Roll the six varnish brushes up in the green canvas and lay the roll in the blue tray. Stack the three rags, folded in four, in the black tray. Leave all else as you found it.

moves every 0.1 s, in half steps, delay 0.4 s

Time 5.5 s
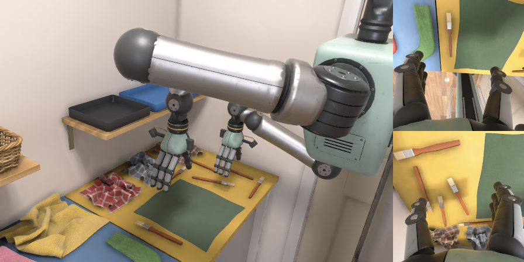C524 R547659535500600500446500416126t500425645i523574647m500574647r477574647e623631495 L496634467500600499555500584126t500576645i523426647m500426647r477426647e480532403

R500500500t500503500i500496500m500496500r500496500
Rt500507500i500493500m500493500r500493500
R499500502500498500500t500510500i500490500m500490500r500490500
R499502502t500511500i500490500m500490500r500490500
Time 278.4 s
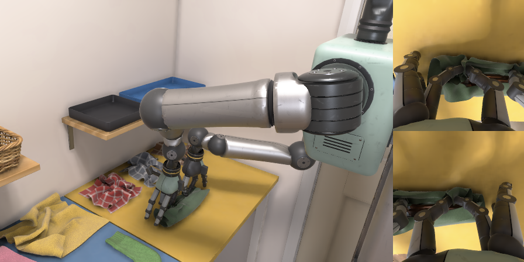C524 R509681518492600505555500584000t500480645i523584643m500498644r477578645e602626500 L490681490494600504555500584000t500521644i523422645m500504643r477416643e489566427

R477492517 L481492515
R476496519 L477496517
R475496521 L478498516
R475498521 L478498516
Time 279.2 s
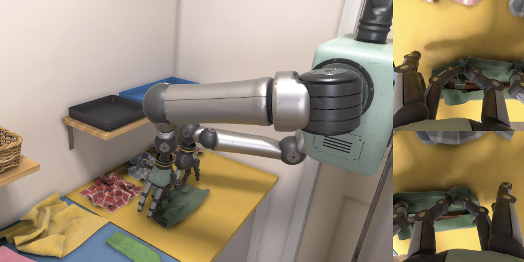C524 R501678525493600505555500584000t500480645i523584643m500498644r477578645e592622502 L483678496494600504555500584000t500521644i523422645m500504643r477416643e491565432

R488504510 L492504507
R494500506 L494502503
R498500504
hold
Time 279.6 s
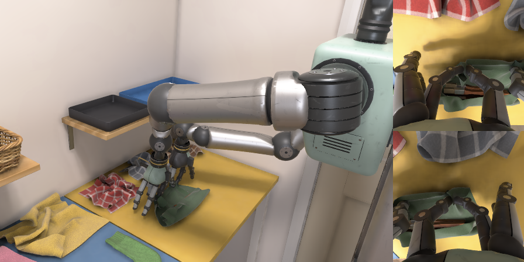C524 R496680528493600505555500584000t500480645i523584643m500498644r477578645e587619503 L478680499494600504555500584000t500521644i523422645m500504643r477416643e493566436

R503498499500500500500
hold
hold
hold
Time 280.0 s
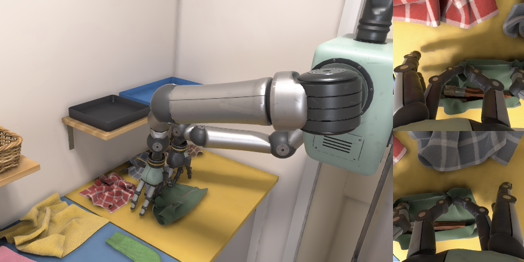C524 R494680529493600505555500584000t500480645i523584643m500498644r477578645e586618503 L477680500494600504555500584000t500521644i523422645m500504643r477416643e494567437

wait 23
Rt500521491i500505497 Lt500480492m500521485r500495497
Rt500514494i500508495m500488491r500506497 Lt500487495i500494497m500510492r500492495
R502498501t500501498i500513491m500512500r500514492 Lt500499499i500486492m500487501r500487491
Rt500491500i500509493m500528502r500524485 Lt500508500i500477485m500471503r500491493
Rt500488501i500512490m500531503 Lt500511501m500468504r500488490
Rm500524503 Li500488491
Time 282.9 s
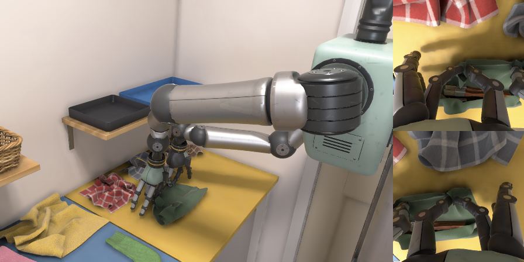C524 R494680529493600505555500584000t500480645i523586642m500498644r477578645e586618503 L477680500494600504555500584000t500521644i523422645m500503643r477414642e494567437

Rt500494501i500509492m500510501r500504496 Lt500506501i500495495m500489501r500491492
Rr500503497 Lm500497500
Ri500504496r500504497 Lr500496496
Rr500503498 Lm500501500
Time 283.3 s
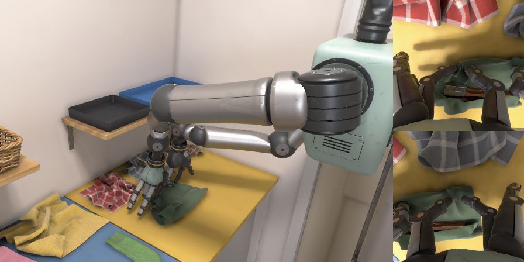C524 R494680529493600505555500584031t500474644i523596635m500523646r477600632e585618503 L477680500494600504555500584031t500526644i523401632m500478646r477404635e494567437

Rr500503497 Li500500501
Rr500501499 L500500500
R502498501r500501499 Li500500501
L501498498
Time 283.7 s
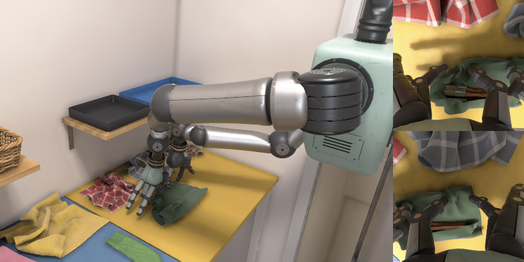C524 R494680529493600505555500584040t500471645i523599632m500528647r477601631e585618503 L477680500494600504555500584040t500530645i523398629m500471647r477401632e494567437

R500498500 L501496498
R499492502 L498492499i500499499
R498486504 L497486501
R496480507 L496480500
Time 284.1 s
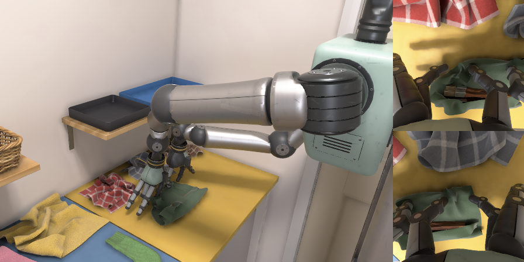C524 R494680530493600505555500584040t500471645i523599632m500528647r477601631e585618503 L477681500494600504555500584040t500530645i523398629m500472647r477401632e494567437

R498476508 L496476500
R500470504 L496472498
R504468500 L498468495
R512466495 L506466489
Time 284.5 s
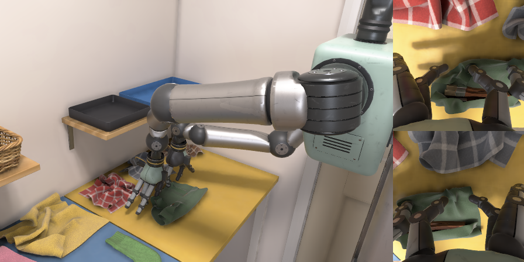C524 R493679530493600505555500584040t500471645i523599632m500528647r477601631e585617504 L476679500494600504555500584040t500530645i523398630m500472647r477401632e493565437

R523468487 L516466483
R535474476 L529472475
R546482468 L542482463
R555488461 L551488459
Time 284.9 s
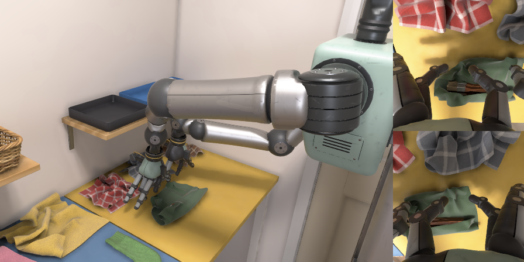C524 R493673531493600505555500584040t500471645i523599632m500528647r477601631e585618505 L475673500494600504555500584040t500530645i523398630m500472647r477401632e491561434

R559492457e552526487 L555492457
R560496455 L557496456
R560496455 L560496455
R556496458 L556496458e492496477
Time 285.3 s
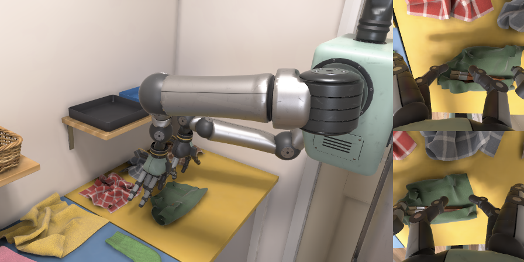C524 R501668526492600505555500584040t500471645i523599632m500528647r477601631e595623505 L482668494494600504555500584040t500530645i523398630m500472647r477401632e486558426

R551496464 L549496463
R537496472 L536496474
R525498484 L523496483
R511498492 L511498492
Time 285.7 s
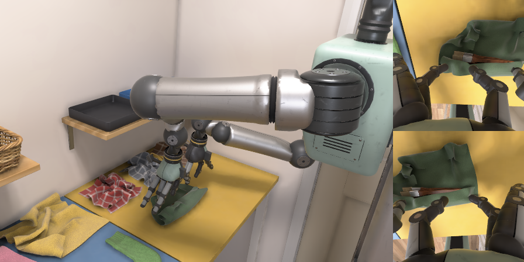C524 R514667516492600505555500584040t500471645i523599632m500528647r477601631e608628503 L494667484494600504555500584040t500530645i523398630m500472647r477401632e484557419

R504500497
L503500499
hold
R503498499
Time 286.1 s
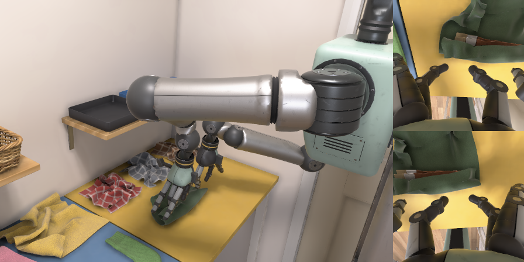C524 R522666510492600505555500584040t500471645i523599632m500528647r477601631e613629503 L501666479494600504555500584040t500530645i523398630m500472647r477401632e483557417

R505504496 L505502496
R504510493 L508510493
R504518488 L512518490
R504524484 L513524489
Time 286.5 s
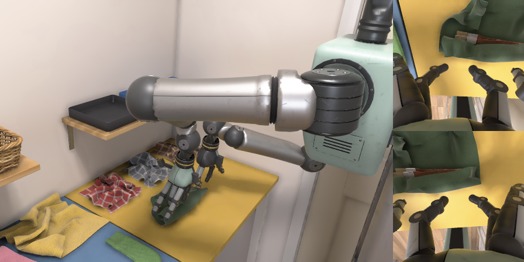C524 R522666510493600505555500584040t500471645i523599632m500528647r477601631e613629503 L501666479494600504555500584040t500530645i523398630m500472647r477401632e483557417

R503528486 L507526490
R500526491 L504526493
R497524496 L500524500
R493520501 L495518504
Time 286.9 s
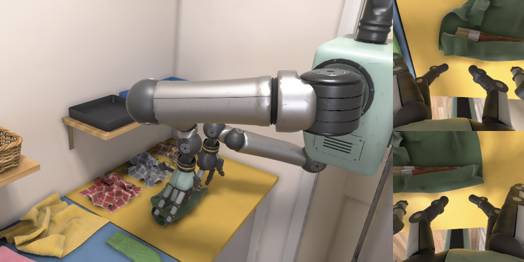C524 R522670508493600504555500584040t500471645i523599632m500528647r477601631e614629502 L503670477494600504555500584040t500530645i523398630m500472647r477401632e483559417

R491512504 L492512507
R490504506 L489504508
R489500508 L490498510
R488496510 L487494511
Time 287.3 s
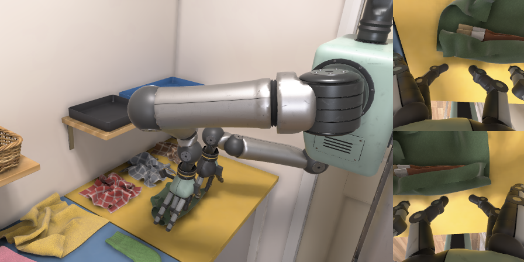C524 R521676507493600504555500584040t500471645i523599632m500528647r477601631e614630500 L503676477494600504555500584040t500530645i523398630m500472647r477401632e484563417

R487492511 L488494510
R487492511 L488494510
R488494510 L488492510
R488494510 L488492510
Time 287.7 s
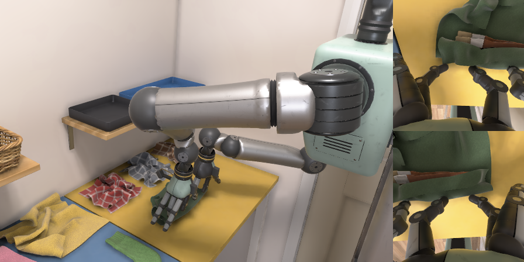C524 R518677509493600504555500584040t500471645i523599632m500528647r477601631e612629500 L500676479494600504555500584040t500530645i523398630m500472647r477401632e484563418

R487494511 L487494511
R487496511 L486496513
R486498513 L485498512
R484498514 L485498512
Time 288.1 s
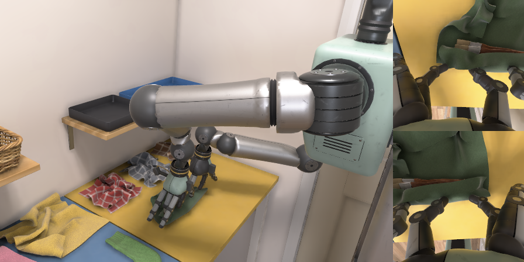C524 R515675511493600504555500584040t500471645i523599632m500528647r477601631e608628500 L497675481494600504555500584040t500530645i523398630m500472647r477401632e485562419

R484498514 L485498512
R485498512 L484498514
R485500512 L484498514
R485502512 L486498513
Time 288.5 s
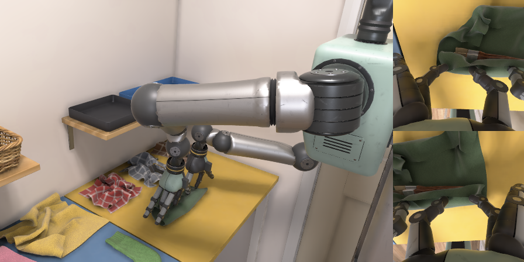C524 R511675514493600505555500584040t500471645i523599632m500528647r477601631e604627501 L493675484494600504555500584040t500530645i523398630m500472647r477401632e485562421

R485504512 L485498512
R485504512 L485498512
R485504512 L485498512
R487504511 L485498512
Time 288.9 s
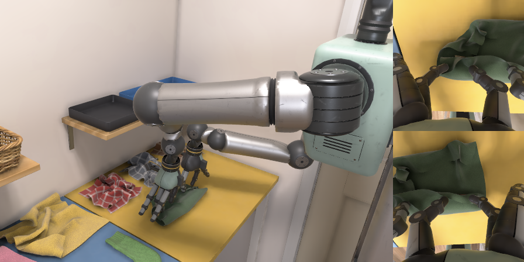C524 R507676517493600505555500584040t500471645i523599632m500528647r477601631e600626501 L489675487494600504555500584040t500530645i523398630m500472647r477401632e486562423

R490502510 L489498508
R494500506 L495498504
R499500502 L499498502
hold
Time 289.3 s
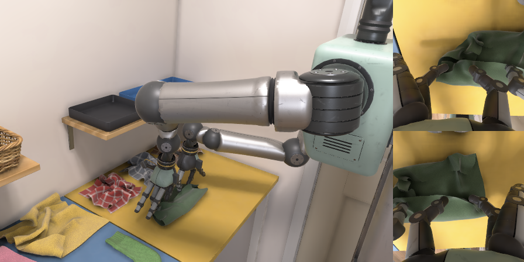C524 R504677520493600505555500584040t500471645i523599632m500528647r477601631e597624501 L485675490494600504555500584040t500530645i523398630m500472647r477401632e487562426

hold
hold
R502498501
hold
hold
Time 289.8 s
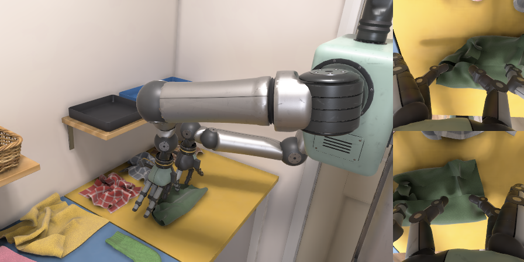C524 R503677521493600505555500584040t500471645i523599632m500528647r477601631e595624502 L484675491494600504555500584040t500530645i523398630m500472647r477401632e487562426

R500494500t500501500i500504497m500499500 L500494500500496500500t500499500i500499499m500501500r500496497
R499490502t500505500m500495500 L500490500501490498500t500495500m500505500
R498484504 L499484502504484497500t500492500m500508500
R496478507t500505500m500495500 L499480502503478495500t500489500m500511500
R494478508t500505500m500495500 L496478503502472492500t500497500m500505499r500500499
R494484508t500503499m500495499r500501499 L498484504502470492500t500490497i500501501m500515495r500503503
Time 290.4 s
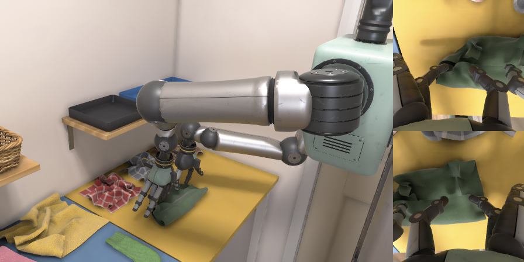C524 R502677521493600505555500584038t500471645i523601631m500527647r477601631e595623502 L484674491495600504552500586038t500529645i523399631m500473647r477399631e487562426

R494490506t500510497i500497503m500485495r500499501 L500490504500468491500t500499500i500498498m500502500r500499500
R494494506t500501500i500500499m500499500r500502498 L502494505498468490500
R493496505t500507498i500498501m500491497r500500499 L501496507497468489500t500493498i500500499m500508497r500502502
R493498505t500497502i500502498m500506503r500503498 L501498507497468489500t500501501i500498498m500498501r500499499
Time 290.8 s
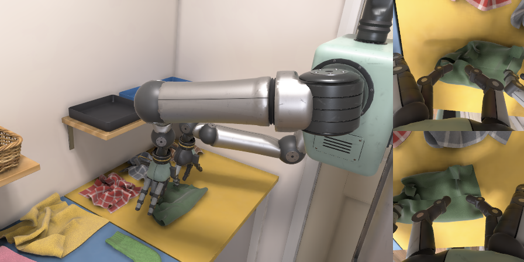C524 R501673523493600505555500584026t500477645i523602629m500521646r477601631e593622503 L483670492499600505533496594020t500521644i523399631m500483645r477399630e486562424

R493498505t500498501r500503497 L500498504497468489500t500499500m500501500
R494498508i500502499 L499498506497470489500t500501502i500497498m500494503
R494498508r500502498 L502498505497470489500t500500501r500497497
R494498506 L502498505498468490500i500497497
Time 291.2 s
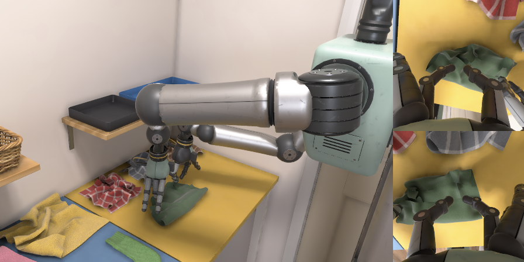C524 R499672524493600505555500584014t500482643i523601630m500514644r477599632e591621503 L483670493506600504509496600009t500516643i523401633m500490644r477398630e487564425

R493498505 L500498504498468492500m500499500
R493498505 L500498504497468489500
R494498506 L502498505497468489500
R494498506 L499498506497468489500
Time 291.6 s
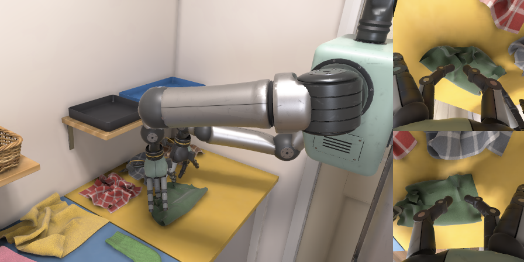C524 R497672526493600505555500584022t500479645i523603629m500519647r477603629e590621504 L483670495512599504488498599015t500518645i523399631m500485647r477400632e488565427

R493498505 L501498507497470489500
R493498505 L503502506497472489500
R495502504 L505508507496474491500
R498506504 L505512507494476490500
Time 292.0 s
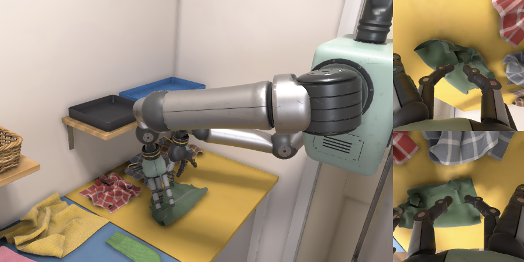C524 R495672527493600505555500584023t500479645i523603629m500519647r477603629e587619504 L482670496520598505461503592015t500517645i523397629m500484647r477399631e490568429

R499508502 L506514510494480490500
R499508502 L506514510495484493500
R499506502 L506512506497488494500
R502504501 L505506503497492496500
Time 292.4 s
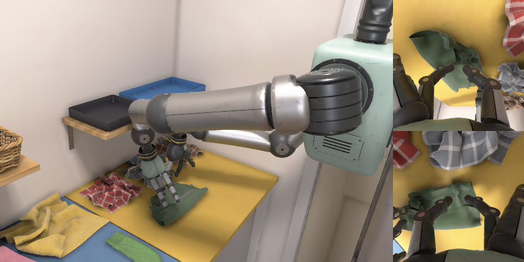C524 R493673528493600505555500584023t500479645i523603629m500519647r477603629e585618505 L483671498526596507444510582015t500517645i523397629m500484647r477399631e493571433

L504500500
hold
L504500497
hold
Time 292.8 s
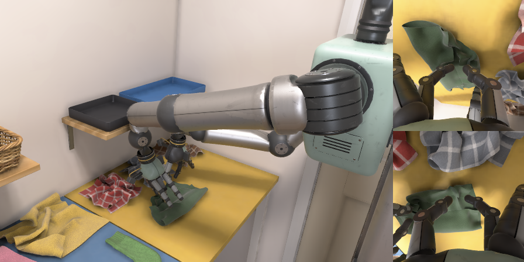C524 R493675529493600505555500584023t500479645i523603629m500519647r477603629e585618504 L483674500530595506436515576015t500517645i523397629m500484647r477399631e498573440

hold
R500500500 L504500497502504501500
R500502500 L504504497504508502500
R501506498 L505508496504512505500
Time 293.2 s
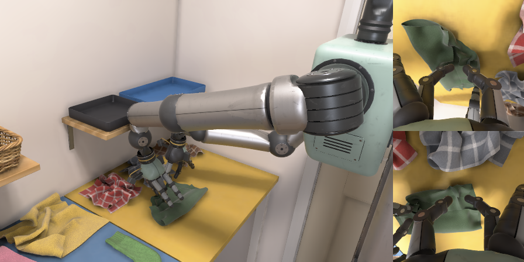C524 R493675529493600505555500584023t500479645i523603629m500519647r477603629e585618504 L483674500530595506436515576015t500517645i523397629m500484647r477399631e498573440

R501510498 L506514494505516507500
R500512500 L507518495503514506500
R502510501 L501510498504510505500
R503508499 L504510497504508502500
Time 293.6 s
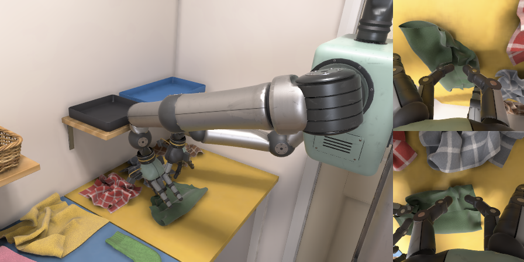C524 R493676529493600505555500584023t500479645i523603629m500519647r477603629e584617504 L483675500529595507440512579015t500517645i523397629m500484647r477399631e497573439

R503508499 L504508497
R503506499 L504506497
R503504499 L504504497
hold
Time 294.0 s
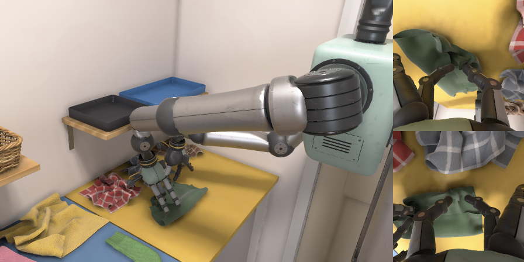C524 R492679529493600505555500584023t500479645i523603629m500519647r477603629e584618504 L483679500527596507447508584015t500517645i523397629m500484647r477399631e497574438

L504498497
hold
hold
hold
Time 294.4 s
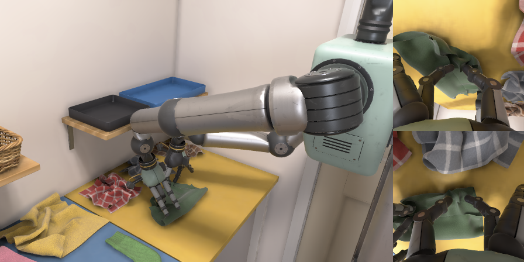C524 R492680529493600505555500584023t500479645i523603629m500519647r477603629e584617504 L483680500527596507447508584015t500517645i523397629m500484647r477399631e498575438

hold
hold
L505496496
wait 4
Rt500502500m500497500 Lt500497500m500503500r500498498
Rt500504500m500494500 Lt500495500m500505500
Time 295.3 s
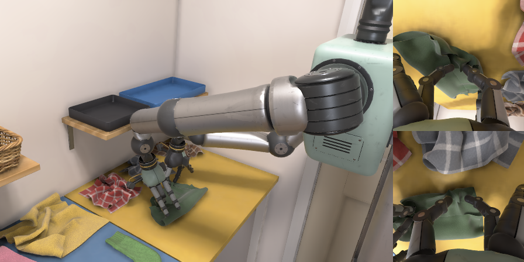C524 R493680529493600505555500584023t500479645i523603629m500519647r477603629e584618504 L483680500527596507447508584015t500517645i523397629m500484647r477399631e497575438

Lt500495500
Rt500504500m500494499 Lt500495500m500505500
Rt500504500m500494499 Lt500495500m500505500
Rt500504500m500495500 Lt500495500m500505500
Rt500504500m500496500 Lt500495500m500505500
Rt500504500m500496500 Lt500495500m500505500
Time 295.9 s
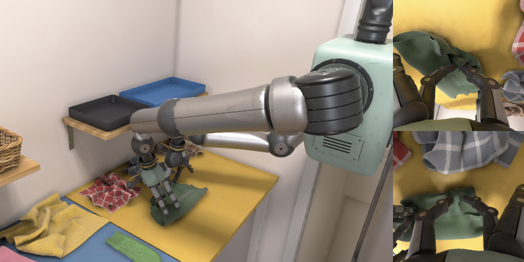C524 R493680529493600505555500584015t500482645i523603629m500515647r477603629e584618504 L483680500527596507447508584007t500513645i523397629m500488647r477400632e497575438

Rt500504500m500495500 Lt500494500m500506500
Rt500504500m500495500 Lt500493499m500507499
Rt500504500m500495500 Lt500495498m500507497
Rt500505500m500495500 Lt500486493i500504503m500521490r500499499
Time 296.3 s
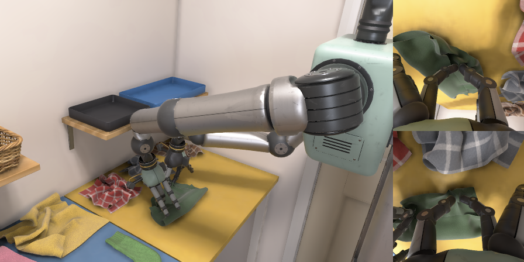C524 R493680529493600505555500584005t500486645i523603629m500509647r477603629e584618504 L483680500527596507447508584000t500510646i523397629m500492647r477400632e497575438

Rm500494500 Lt500478488i500506505m500531481r500503502
Rt500506499m500494499 Lt500475486i500506505m500536477r500506505
Rt500505498m500492496 Li500506505r500506505
Rt500514494i500497502m500479489r500496504 Li500506505r500504503
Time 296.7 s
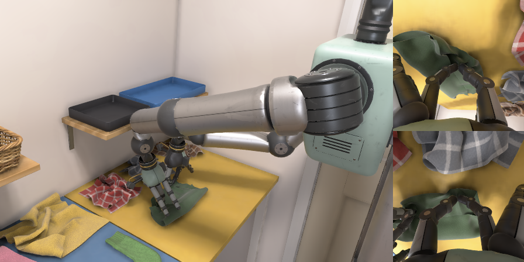C524 R493680529493600505555500584000t500489646i523603629m500506648r477603629e584618504 L483680500527596507447508584000t500509647i523398630m500493648r477400632e497575438

Rt500521489i500494505m500469480r500494505 Li500507505m500535478r500504502
Rt500524487i500494505m500465477r500494505 Li500507504r500503502
Ri500494505r500494505 Li500507504r500503502
Ri500494505r500494505 Li500507504r500506503
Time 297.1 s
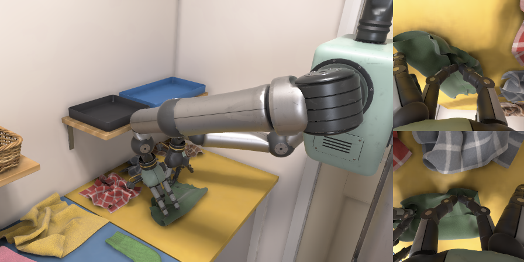C524 R493680529493600505555500584000t500490646i523602630m500506648r477602629e584618504 L483680500527596507447508584000t500508646i523405635m500493648r477407637e497575438

Ri500493505r500493505 Li500507504r500504503
Ri500493505r500493505 Li500507504r500503502
Li500506503r500503501
Ri500495503r500495503 Li500505502r500498499
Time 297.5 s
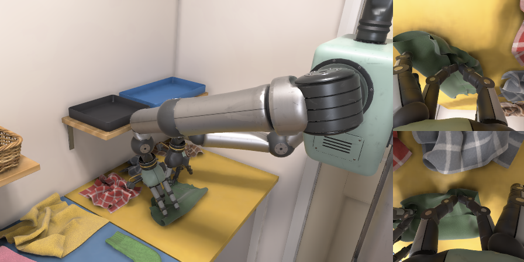C524 R493680529493600505555500584000t500490646i523596635m500506648r477596635e584618504 L483680500527596507447508584000t500509646i523413640m500493648r477411640e497575438

hold
hold
Ri500497501r500497501
Ri500497501r500497501
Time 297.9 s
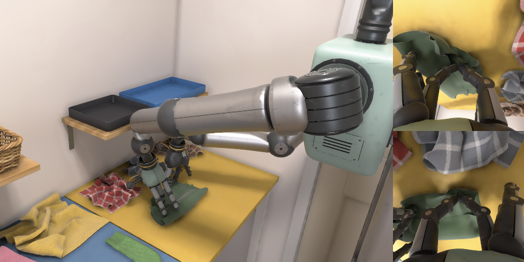C524 R493680529493600505555500584000t500490646i523588640m500506648r477589640e584618504 L483680500527596507447508584000t500509646i523421644m500493648r477418644e497575438

Ri500497502r500497502
Ri500495502r500495502
hold
Ri500498501r500498501
Ri500498501r500498501
hold
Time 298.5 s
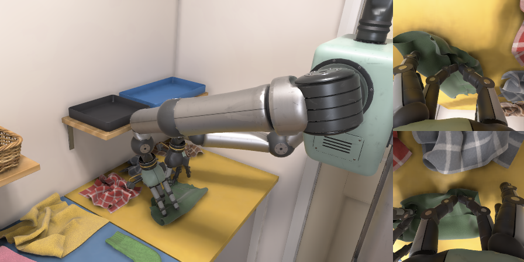C524 R493680529493600505555500584000t500490646i523583643m500506648r477583643e584618504 L483680500527596507447508584000t500509646i523423645m500493648r477413641e497575438

L504496497499500502500
R502494501 L504494497
R502490501 L502490496500502504500
R502488501 L501488498502504505500
R503486499 L501484498502508508500
R504484502 L499484497502512510500
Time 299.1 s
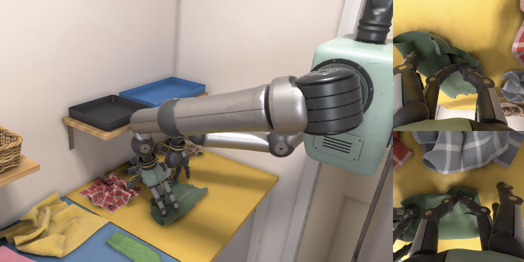C524 R493680529493600505555500584000t500490646i523578645m500506648r477578645e584617504 L483680500526596507447508584000t500509646i523423645m500493648r477413641e497575438

R504486502 L496484498502516513500
R504486502 L496486498503520515500
R504486505 L496486498503522515500
R504488505 L494486499503524515500
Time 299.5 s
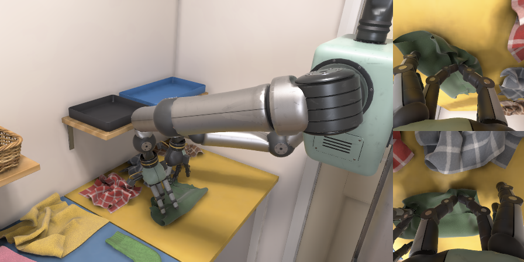C524 R492677529493600505555500584000t500490646i523578645m500506648r477578645e584618504 L483677500522597507451505587000t500508646i523423645m500493648r477413641e494573434

R503488504 L494486499503526515500
R504486502 L496488500503524515500
R504488502 L496488500503520515500
R504492502 L496490498503516511500
